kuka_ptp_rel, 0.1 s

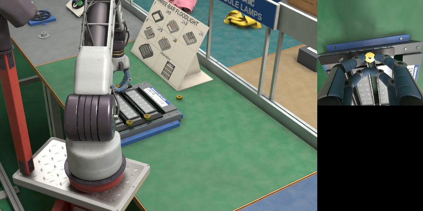R joints -22 52 90 0 39 64, 819 231 75, -1 0 -100, 74 -67 0, 17, tips 18 -16 146, 18 17 146, -18 4 142, -18 -6 142. Torso joints 488. Base. Camera -666 -590 1128, 76 33 -56, 40 -92 0

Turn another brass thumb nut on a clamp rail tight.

PTP_REL {A1 -0.08, A2 -0.03, A3 0.09, A4 0.19, A5 -0.08, A6 4.33}
GRIP(2.3)
